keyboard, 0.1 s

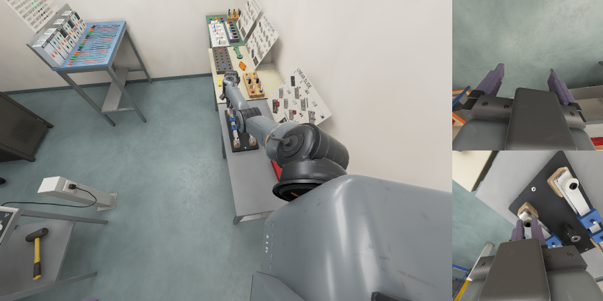R 28 728 762, 0 100 0, 90 0 -44, 18. L -469 703 -243, 0 100 0, 22 0 98, 94. Base. Head -77 60. Camera 1672, 0 87 50, 100 0 0

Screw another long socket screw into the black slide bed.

R> q13
